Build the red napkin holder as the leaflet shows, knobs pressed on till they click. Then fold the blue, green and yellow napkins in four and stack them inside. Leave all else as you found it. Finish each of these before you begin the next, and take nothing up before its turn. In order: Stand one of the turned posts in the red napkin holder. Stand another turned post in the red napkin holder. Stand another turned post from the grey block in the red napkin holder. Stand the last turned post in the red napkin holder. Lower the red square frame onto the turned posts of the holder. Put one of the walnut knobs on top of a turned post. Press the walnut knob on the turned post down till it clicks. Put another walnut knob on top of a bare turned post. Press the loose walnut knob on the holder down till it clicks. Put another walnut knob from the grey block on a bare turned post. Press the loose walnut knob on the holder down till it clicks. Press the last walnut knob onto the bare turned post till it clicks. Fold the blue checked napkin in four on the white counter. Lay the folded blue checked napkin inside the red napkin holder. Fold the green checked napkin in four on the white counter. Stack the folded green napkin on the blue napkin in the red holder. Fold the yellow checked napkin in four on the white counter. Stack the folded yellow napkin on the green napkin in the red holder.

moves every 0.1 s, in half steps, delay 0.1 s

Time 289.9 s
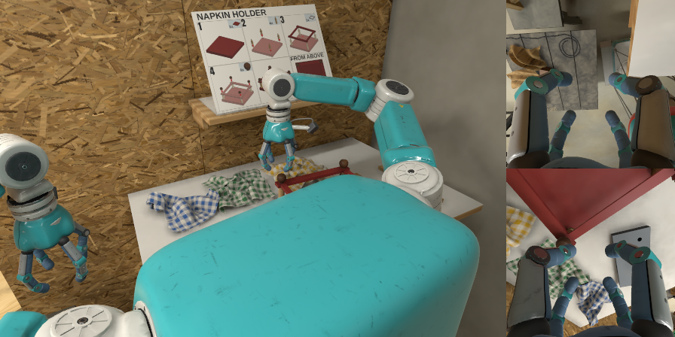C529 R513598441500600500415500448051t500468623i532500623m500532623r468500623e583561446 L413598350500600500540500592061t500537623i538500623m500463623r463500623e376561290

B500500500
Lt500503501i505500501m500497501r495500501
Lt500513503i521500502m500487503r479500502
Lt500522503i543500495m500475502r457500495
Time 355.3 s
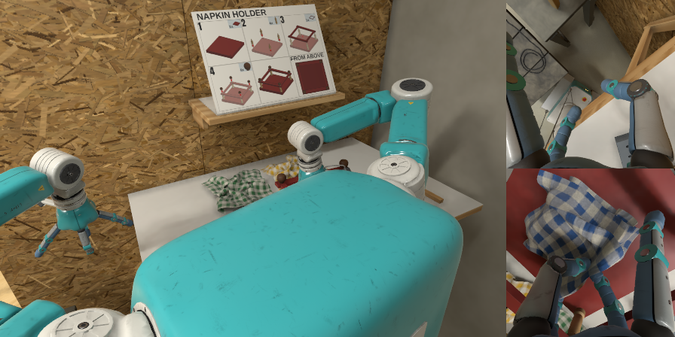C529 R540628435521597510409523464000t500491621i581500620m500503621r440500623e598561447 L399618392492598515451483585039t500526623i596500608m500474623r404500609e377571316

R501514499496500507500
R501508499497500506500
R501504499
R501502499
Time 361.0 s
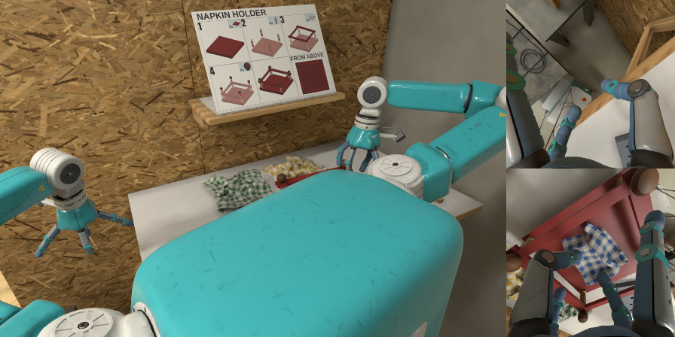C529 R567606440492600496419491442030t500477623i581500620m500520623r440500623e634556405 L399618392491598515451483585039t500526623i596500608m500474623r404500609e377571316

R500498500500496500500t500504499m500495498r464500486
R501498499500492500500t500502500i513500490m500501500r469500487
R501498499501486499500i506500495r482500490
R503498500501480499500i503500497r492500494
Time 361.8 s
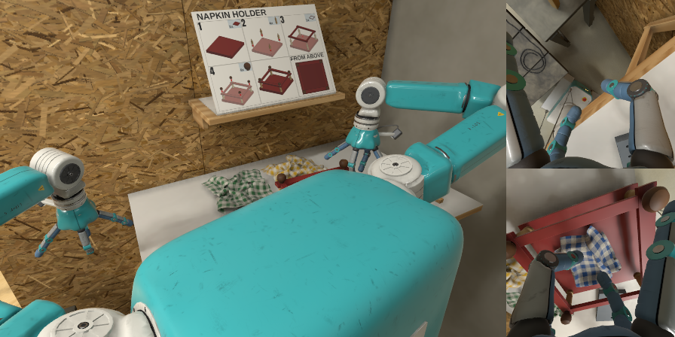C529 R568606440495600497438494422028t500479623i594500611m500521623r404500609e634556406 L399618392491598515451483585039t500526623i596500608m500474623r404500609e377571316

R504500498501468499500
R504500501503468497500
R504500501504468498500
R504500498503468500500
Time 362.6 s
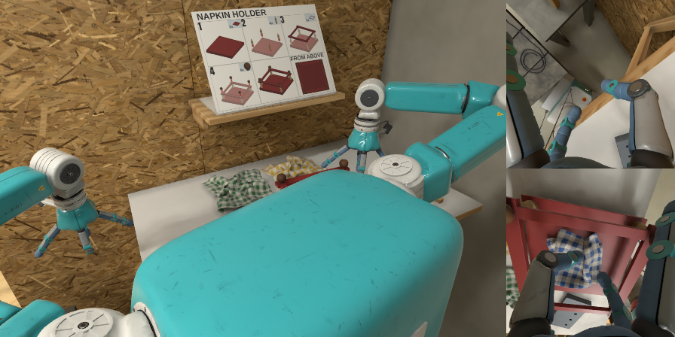C529 R569607440499600499482499402028t500479623i594500611m500521623r404500609e634556407 L399619392492598515451483585039t500526623i596500608m500474623r404500609e377571316

R504508498501468499500
R501512499501468499500
R501516499500468500500
R501520499500468500500
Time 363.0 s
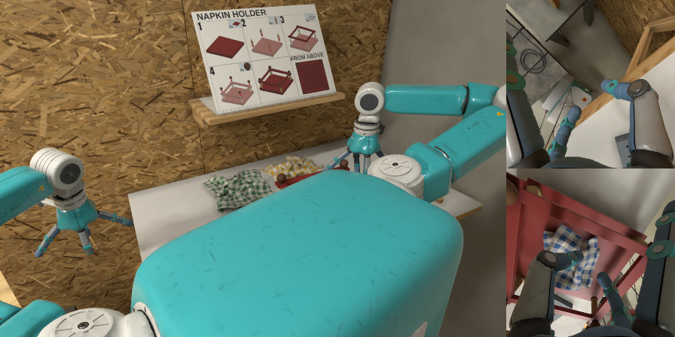C529 R570610440500600500506500400028t500479623i594500611m500521623r404500609e634556407 L399618392492598515451483585039t500526623i596500608m500474623r404500609e377571316

R501522499501468501500e503508500
R501522499501470501500
R501518499500474500500
R501516499500478500500
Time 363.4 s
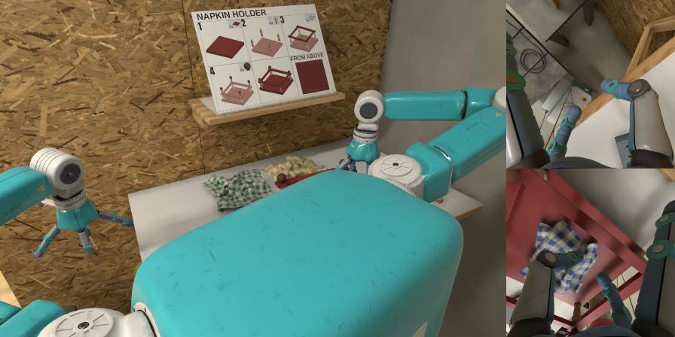C529 R570615440500600500528500404028t500479623i594500611m500521623r404500609e634557407 L399618392491598515451483585039t500526623i596500608m500474623r404500609e377571316

R501510499500482500500
R501504499500490500500
R501500499500496500500
hold
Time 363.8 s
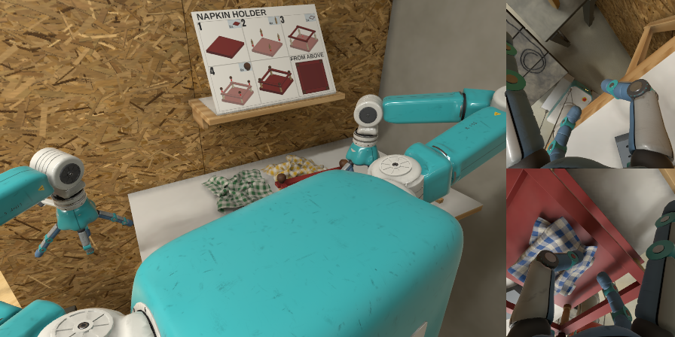C529 R570617440500600500537500407028t500479623i594500611m500521623r404500609e634556407 L399618392491598515451482585039t500526623i596500608m500474623r404500609e377571316

R501498499
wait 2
R501502499500500503500
R500510497497500506500
R500520497496500507500
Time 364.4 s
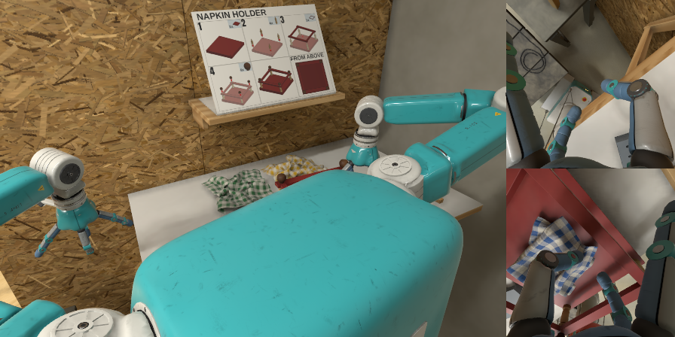C529 R570618440499600499537500407028t500479623i594500611m500521623r404500609e634557406 L399618392491598515451482585039t500526623i596500608m500474623r404500609e377571316

R500526497496500510500
R503530497496500510500
R503530497496502510500
R500530497
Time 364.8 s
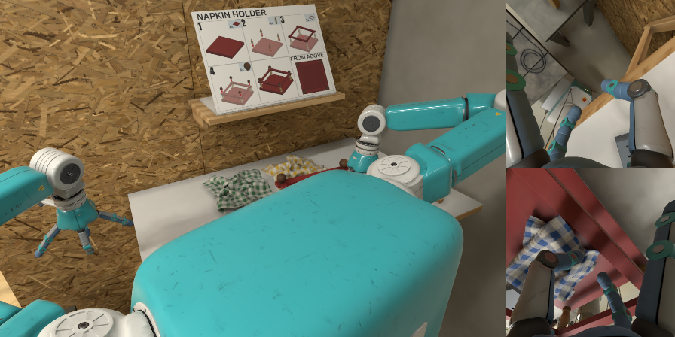C529 R570624440492600496537499407028t500479623i594500611m500521623r404500609e635556405 L399618392491598515451482585039t500526623i596500608m500474623r404500609e377571316

R500528497
R500524497
R501520499
R500514500
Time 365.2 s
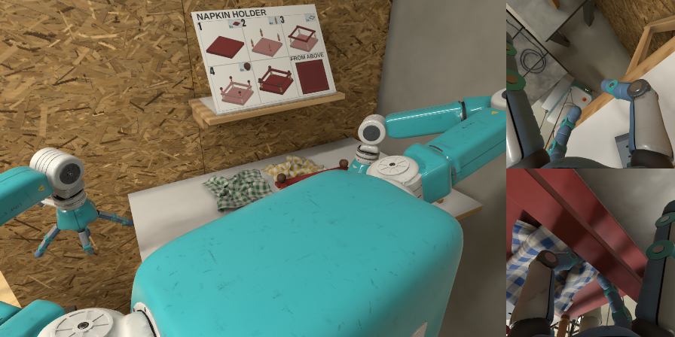C529 R570631439491599496536499407028t500479623i594500611m500521623r404500609e634556406 L399618392491598515451483585039t500526623i596500608m500474623r404500609e377571316

R500508500
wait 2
R501498499
hold
Rt500504500i502500498m500496500
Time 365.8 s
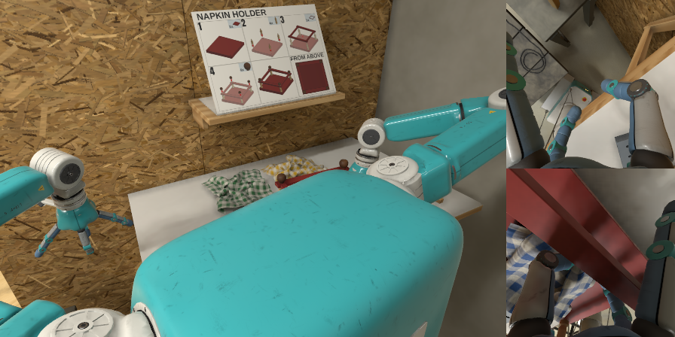C529 R570633439491599496536499407028t500479623i594500611m500521623r404500609e634556406 L399618392491598515451483585039t500526623i596500608m500474623r404500609e377571316

Rt500505500
Rm500495500
Rt500505500m500495500
Rt500505500i503500497m500495500
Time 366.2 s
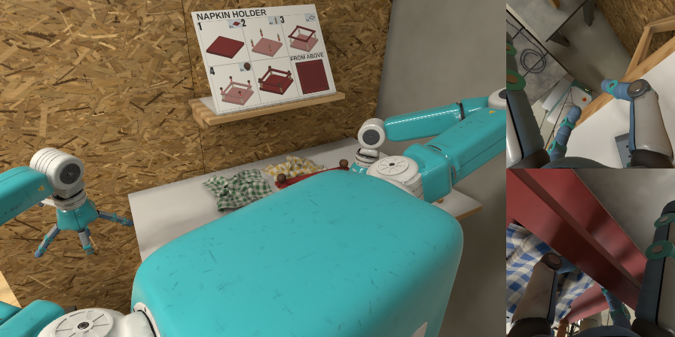C529 R570633439491599496536499407020t500484623i593500611m500517623r404500609e634556406 L399618392491598515451483585039t500526623i596500608m500474623r404500609e377571316

Rm500495500
Rt500505500m500495500
Rt500505500m500495500
Rt500505500m500495500
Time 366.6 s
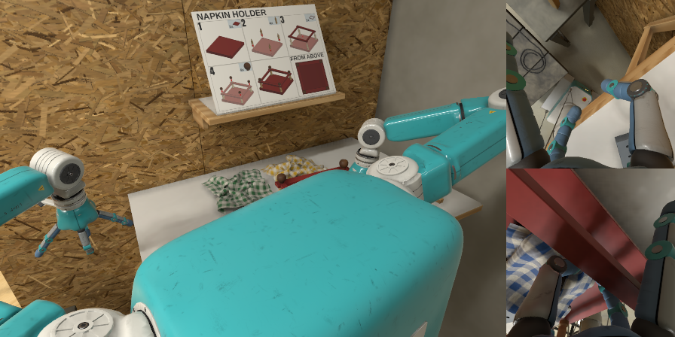C529 R570633439491599496536499407009t500489623i593500611m500512623r404500609e634556406 L399618392491598515451483585039t500526623i596500608m500474623r404500609e377571316

Rt500505500m500494500
Rt500505500m500494500
Rt500505500m500494500
Rt500506500m500492501
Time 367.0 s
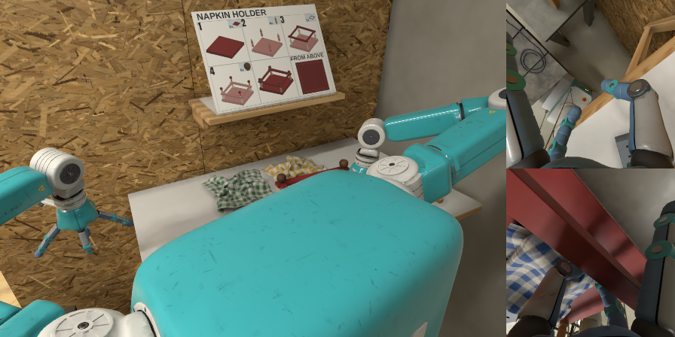C529 R570633439491599496536499407000t500494624i593500612m500507625r404500609e634556406 L399618392491598515451483585039t500526623i596500608m500474623r404500609e377571316

Rt500507499m500491500
Rt500511493i503500497m500482491
Rt500527479i501500499m500456467r504500503
Rt500538462i498500501m500444437r505500504
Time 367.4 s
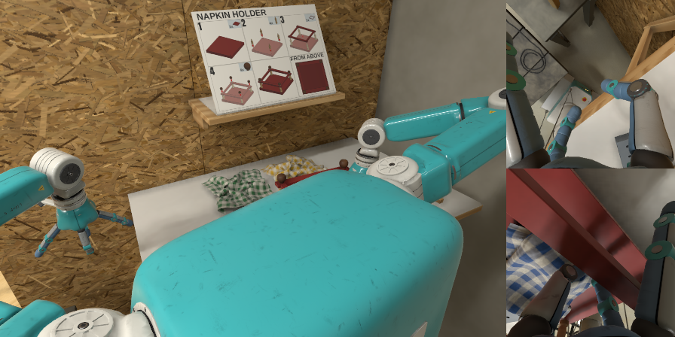C529 R570633439491599496536499407000t500495625i592500612m500506627r405500609e634556406 L399618392491598515451483585039t500526623i596500608m500474623r404500609e377571316

Rt500540458i496500503m500445428r505500504
Ri496500503r505500504
Ri497500502r505500504
R500498500499500501500r506500504
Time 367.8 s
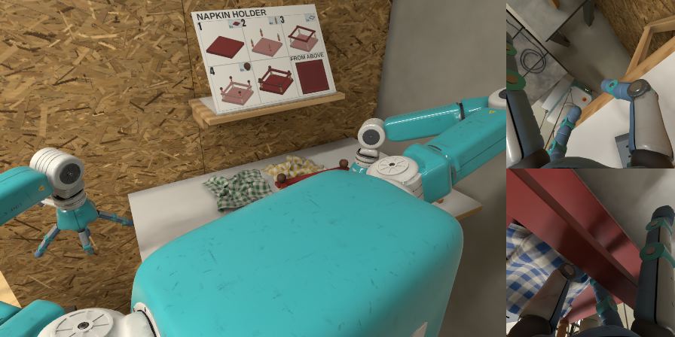C529 R570633439491599496536500407000t500495624i586500617m500504627r410500613e634556406 L399618392491598515451483585039t500526623i596500608m500474623r404500609e377571316

Rr506500504
R501498499i501500499r506500504
Rr506500503
Rr506500503
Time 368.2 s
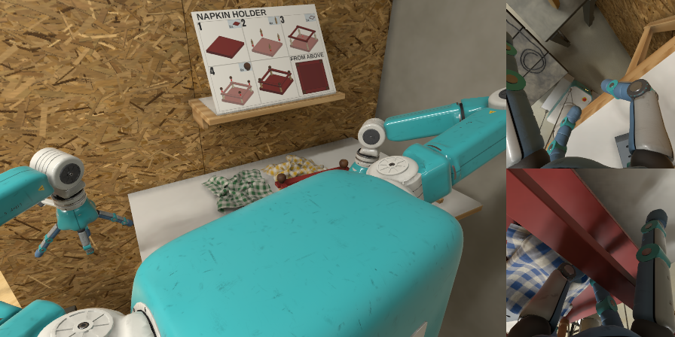C529 R570633439490599495537499407000t500495624i582500620m500504627r417500618e634556406 L399618392491598515451483585039t500526623i596500608m500474623r404500609e377571316

R501496499i503500498r506500503
R500494500r505500503
R500488500
R501480499
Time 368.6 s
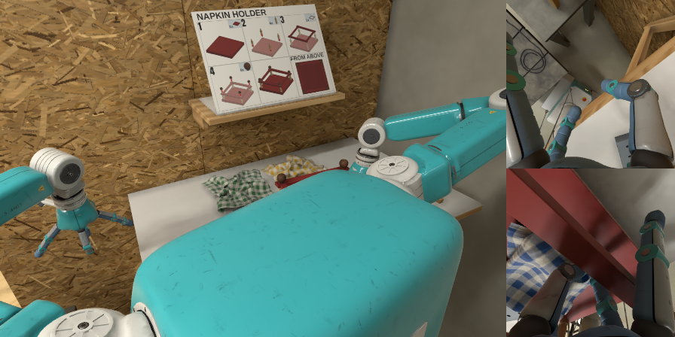C529 R570632439490599495537499407000t500495624i582500620m500504627r423500621e634556406 L399618392491598515451483585039t500526623i596500608m500474623r404500609e377571316

R501474499r502500501
R501472499
R499470499
R499470499
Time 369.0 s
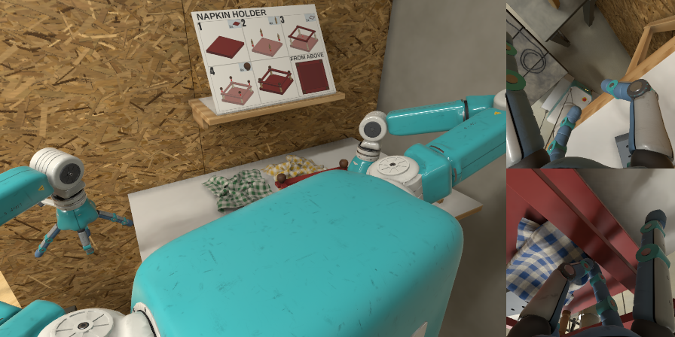C529 R570626439490599495537499407000t500495624i582500619m500504627r424500622e635556404 L399618392491598515451483585039t500526623i596500608m500474623r404500609e377571316

R501474499e504508496
R501482499
R501488499
hold
